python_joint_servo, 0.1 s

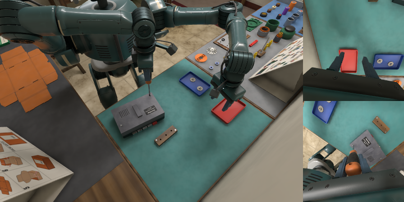R joints 136 4 -107 92 -39 80 9, 338 57 215, -7 1 -100, 92 -39 -7, 33. L joints 105 50 -98 88 -81 94 -48, 508 286 111, 0 0 -100, -100 -8 0, 55. Torso joints 265. Base. Camera 756 -77 676, -53 18 -83, 39 92 -5
right.servo_j([2.377, 0.072, -1.862, 1.603, -0.686, 1.403, 0.150])
right.gripper.move(0.033)
left.servo_j([1.833, 0.867, -1.703, 1.528, -1.408, 1.647, -0.831])
left.gripper.move(0.055)
torso.move(0.265)
base.move(0.000, 0.000, 0.000)

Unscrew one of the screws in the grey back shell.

right.servo_j([2.285, 0.096, -1.771, 1.610, -0.791, 1.454, -0.297])
right.gripper.move(0.000)
left.servo_j([1.832, 0.867, -1.703, 1.528, -1.409, 1.645, -0.831])
